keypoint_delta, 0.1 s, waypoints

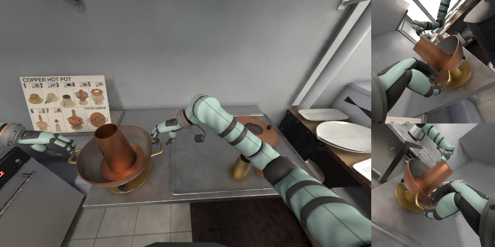R -83 377 314, -25 97 2, -97 -25 2, 24, tips 13 21 105, 20 58 105, 5 58 105. L -414 379 271, 25 97 7, -93 26 -27, 23, tips 13 -22 104, 20 -58 105, 5 -58 105. Base. Head 0 37. Camera 1405, 0 67 74, 100 0 0

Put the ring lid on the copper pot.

R501479509504501498496498499t500501500i500500500m500500500 L503482506497501498506498500t500500500i500500500m500500500 B500500500 E496503
